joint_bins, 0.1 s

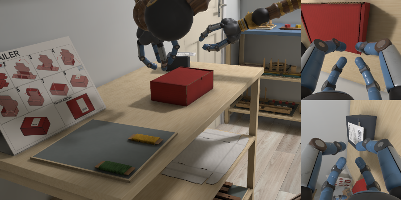R joints 105 63 -129 110 -14 -5 -69, 612 -420 137, 87 29 -41, -49 62 -61, 39, tips 0 -29 179, 29 0 179, 0 30 179, -30 0 179. L joints 57 52 -97 113 64 -80 9, 574 83 156, 2 -37 -93, -67 68 -28, 36, tips 0 28 179, 28 0 179, 0 -28 178, -28 0 179. Torso joints 503. Base. Camera -83 1254 485, 49 -81 -33, -86 -51 -5

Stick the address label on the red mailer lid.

129 127 128 128 127 129 127 51 128 128 128 128 128 128 128 128 128 128 128 128 128 128 128 128 128 128 128 48 128 128 128 128 128 128 128 128 128 128 128 128 128 128 128 128
